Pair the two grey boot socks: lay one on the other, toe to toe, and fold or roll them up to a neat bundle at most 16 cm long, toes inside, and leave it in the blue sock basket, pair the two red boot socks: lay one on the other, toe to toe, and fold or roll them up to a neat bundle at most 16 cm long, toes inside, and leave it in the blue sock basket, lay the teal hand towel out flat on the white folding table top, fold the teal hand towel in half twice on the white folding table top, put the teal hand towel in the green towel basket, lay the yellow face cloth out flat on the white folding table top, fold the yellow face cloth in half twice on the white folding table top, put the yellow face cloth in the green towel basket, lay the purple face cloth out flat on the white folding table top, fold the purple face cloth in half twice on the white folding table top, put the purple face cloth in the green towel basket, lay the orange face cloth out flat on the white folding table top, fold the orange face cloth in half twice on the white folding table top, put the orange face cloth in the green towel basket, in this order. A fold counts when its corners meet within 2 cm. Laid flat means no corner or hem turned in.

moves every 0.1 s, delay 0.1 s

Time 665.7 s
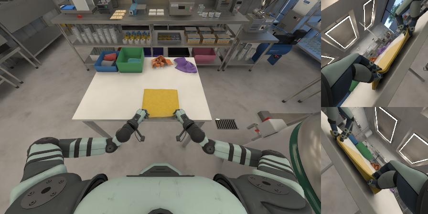C556 R519649338474579556467438571000t511531605i514543606m502540606r490538603e603617265 L473649338528579555465562430000t512471606i521459605m503458606r489461603e387608277 E500556

Rt502509497i502495499m501504500r499509502 L500499499t501489496i496501499m500496500r499491502
R500498499t501485501i502517502m500524502r498524503 L500499498t500513501i498482503m500476502r497473503
R500498499500499500500t501469499i502535500m499535500r498538501 L500498498t501529499i499465501m500467500r499462500
R500498499t501465498i502534499m500532499r500533498 Lt501534499i500464499m500467498r501471498
R500498499t500476498m502517498r502521497 Lt500523498i498477498r502485498
Rt500483498i501509498m502510498r502509497 L500501498t500516498i498490498r502491498
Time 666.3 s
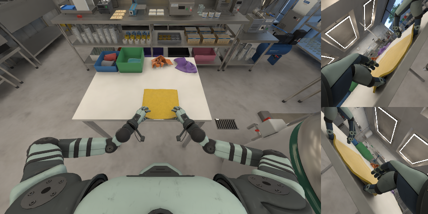C556 R519648338474578556466438571046t513512606i517572607m501570607r488572605e603616266 L473648338528578555465562430047t513489606i520430608m503428607r487428604e386608277 E500556

R500502498t499484498 Lt500515497
Rt500483498 L500502498500500501500t500516497
R501502497500500500500t500482497m500502500 L500502496t500517497
R501502495t500482496 L499501495t500517497
R501503494500499500500t499483496 L499502495501500500500t500515497
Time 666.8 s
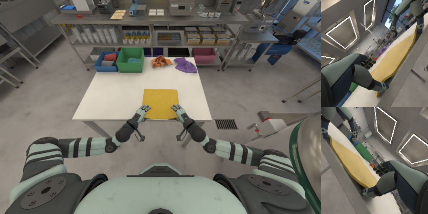C556 R519646338473578556467438571064t513503605i518580605m503580605r490581602e604616266 L473647338528578556465562430066t513498605i518420606m503419605r489419602e386608277 E500556

R501503494501499500500t499484496 L500498496t500499500
R501500495502500501500t500495499 L500498495t500493502
R500497495t500507502 L500497495501500499500t500492502
R500498495t500510503 L499497495t500495501
R501498495501500500500t500508502 L499498496502500499500
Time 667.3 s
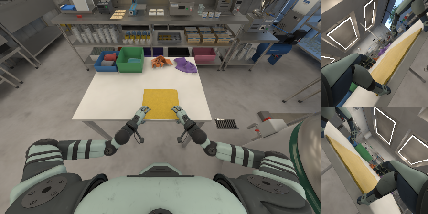C556 R519646336472577557467436570078t513490603i518580605m503581605r490581602e604616264 L473647336529577556465563431073t513505604i518420606m503419605r489419602e386609276 E500556

R501499495502500501500 L500498496
R500499496502499501500 L501499496502501499500
R500500496502499501500 L500500496
R500500496502499501500 L499501496502501499500
R500500495502499501500 L500500495
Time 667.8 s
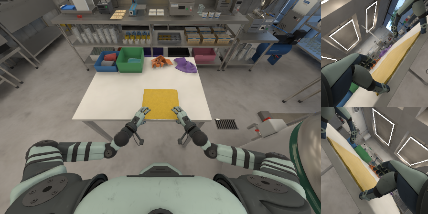C556 R519646334471575559467434568070t513498605i518580605m503581605r490581602e604616263 L473646334530576558465566433071t513502604i518420606m503419605r489419602e386609275 E500556

R500500495 L500500495502501499500
R500500495502499501500 L500500496502501499500
R500500496 L499500496
R500500496502499501500 L499500496502501499500
R500500495 L500500496
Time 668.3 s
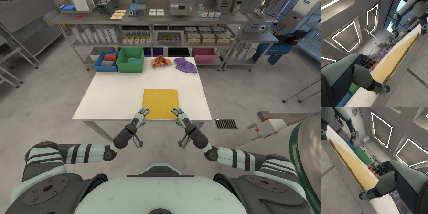C556 R519646332469573561467432565070t513498605i518580605m503581605r490581602e605616261 L472647332532573560465568435071t513502604i518420606m503419605r489419602e385610273 E500556

hold
R500500498501500500500
hold
hold
L500499499501500500500
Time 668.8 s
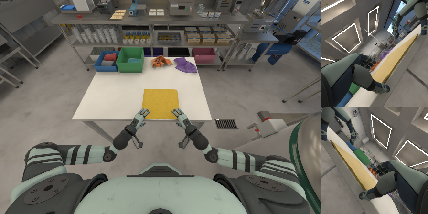C556 R519647331468572562467430564070t513498605i518580605m503581605r490581602e605617260 L473647332533572561465569437071t513502604i518420606m503419605r489419602e385610273 E500556

hold
hold
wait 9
R500501500 L499502499
R500504500 L499505500
R499509500501500501500 L498509501501500499500
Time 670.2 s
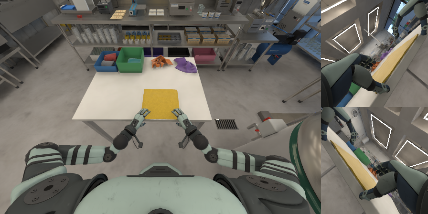C556 R519647331468572562467430564070t513498605i518580605m503581605r490581602e605617260 L472647332533572561465570437071t513502604i518420606m503419605r489419602e385611273 E500556

R499513501e495508497 L498513501
R500515502502500501500 L499515501502500499500
R500515502 L499516502
R499514503 L500515502501500499500
R499514503 L500514503
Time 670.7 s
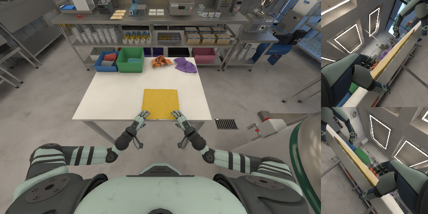C556 R519653332467570563468429562070t513498605i518580605m503581605r490581602e602620260 L472654333534570563466571439071t513502604i518420606m503419605r489419602e387613273 E500556

R499510502 L501510502
R500506501 L501506501
R500502500
L500501499
L500500499e499502497
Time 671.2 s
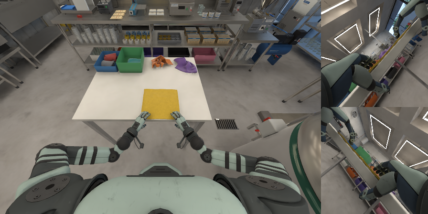C556 R518658334467570563468429562070t513498605i518580605m503581605r490581602e601622260 L472658334535569563467572439071t513502604i518420606m503419605r489419602e389615273 E500556

hold
hold
hold
R500500499
R500501499 L500500500
L500501499
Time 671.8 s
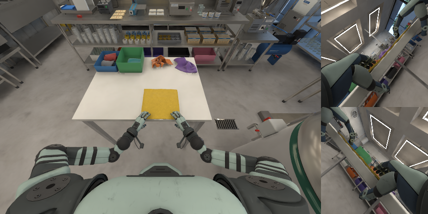C556 R518658334467570563468429562070t513498605i518580605m503581605r490581602e601622260 L472658334535570563467572439071t513502604i518420606m503419605r489419602e389616273 E500556

hold
R500500499
L500500499
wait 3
R500500499 L500500500
hold
R500501499 L500500499
L500501499
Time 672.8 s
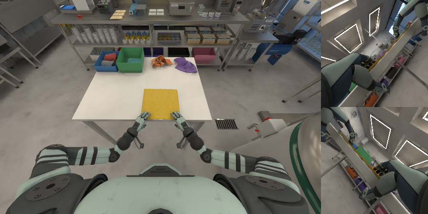C556 R518659333467570563468429562070t513498605i518580605m503581605r490581602e601622260 L472659334535570563467572439071t513502604i518420606m503419605r489419602e389616273 E500556

hold
hold
R500500500
hold
R500500499 Lm501501501
R500500499
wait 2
L500501499
R500500499i500499501m501499500
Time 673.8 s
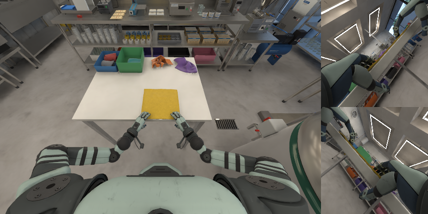C556 R518659334467570563468429562071t513498605i518581605m503581605r490581602e600622260 L472659334535569563467572439071t513502604i518419605m504419606r489419602e389616273 E500556

R500501499 Li499501500m500502500
hold
Lm499502499
Rm500498500
Ri500498500
hold
R500500500500500500500 Li501502500m500503500
hold
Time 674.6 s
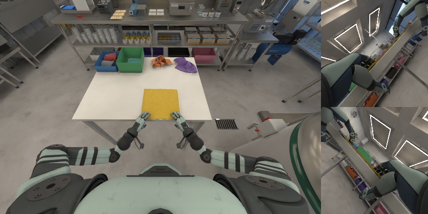C556 R519659334467570564468428562071t513498605i518581605m504581605r490581602e600622260 L472660334535569563467572439071t513502604i517419605m503419605r489419602e390616273 E500556

R500500499m500498500 L500501499
R500500497i500498500 L500501498
R500500495i500497500 L500500495m501503501
R500500492m499497500 L500500492
R500500490 L500501490
R500501489 L500501489
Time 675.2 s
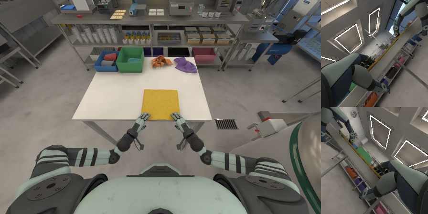C556 R518659331467570564468428562070t513498605i518580605m503581605r490581602e601622259 L472660332535569563467572439071t513502604i518419605m504419605r489419602e389617272 E500556

R500501490 L500501489
R500500490 L500500490i500502501
R500501492 L500500491
R500501494m501498500 L500501493i500503501
Lm500504500
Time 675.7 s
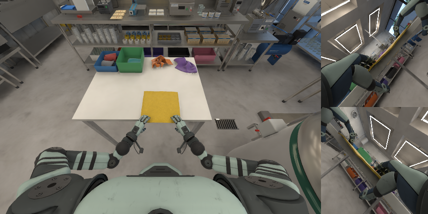C556 R518659327467570564468428562070t513498605i518580605m503580605r490581602e601622258 L472660328535569563467572439071t513502604i518419605m504419605r489419602e389617270 E500556

R500500498
hold
Rm500498501
Lm499504500
hold
R500500499i500499501 L501500498i499503500
R500499499 L501498499
R500496500 L500495499499500501500
R500493500501501500500 L500492499i500502500
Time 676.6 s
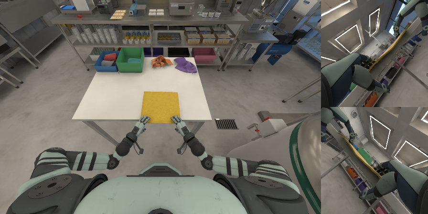C556 R518659326467570564468428562070t513498605i518581606m503580606r490581602e601622257 L472659327535569563467572439070t513502604i517420605m503420605r489419602e389617270 E500556

R500492501m500499500 L501492500m501501500
R499494503501500500500i500501499m500501499 L502494502501500500500i501498500m501498500
R499496506501500500500m500502499 L502495505502500499500m500497500
R498497508501500501500 L503496508m500497500
R497497510502500501500 L503498511501500499500i500499500
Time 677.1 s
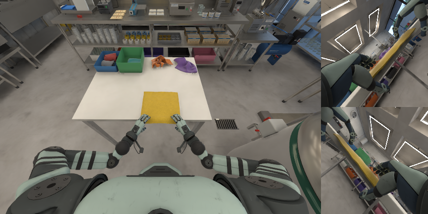C556 R518656328467569565468428561069t513498605i518580605m503580605r490581602e601622258 L472656328534569563466572439069t513502604i518420605m503421605r489419602e388616271 E500556

R497498512 L503499512502500499500
R497499511501500501500 L503499510
R498499507501500501500 L503499507
R499499503 L502499504
hold
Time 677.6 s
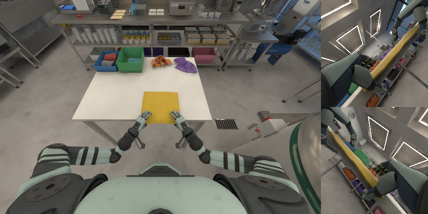C556 R517656333466567566470426560070t513498605i518581605m503581605r490581602e600623261 L474656334535568565467574441070t513502604i518419605m503419605r489419602e390616274 E500556

hold
R500500499
hold
hold
hold
R500500499
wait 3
R501498499t500503500i500495500m500496500r500496500 L499498499t500495500i500503500m500503500r500503500
R501497498t500505500i500494500m500495500r500494500 L499497498t500494500i500504500m500505500r500505500
R501497497i500494500m500495500r500494500 L499496498t500494500i500504500m500505500r500505500
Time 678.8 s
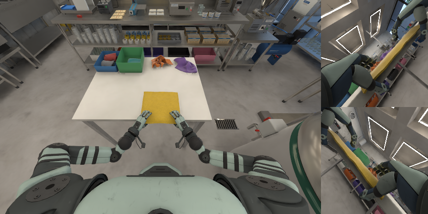C556 R517656334466567566470426559069t513498605i518580605m503580605r490580602e599623261 L474656334535568565467574441069t513501604i518420605m503420605r489419602e390616274 E500556

R501497497t500504500i500494500m500495500r500494500 L498496498t500494500i500504500m500505500r500505500
R501496498t500504500i500494500m500495500r500494500 L498496498t500494500i500504500m500505500r500505500
R500496498t500504500i500494500m500495500r500495500 L499497497501500499500t500494500i500504500m500505500r500505500
R500496498t500504500i500494500m500495500r500495500 L499496497t500495500i500505500m500505500r500505500
R501497498t500504500i500495500m500495500r500495500 Lt500495500i500505500m500505500r500505500
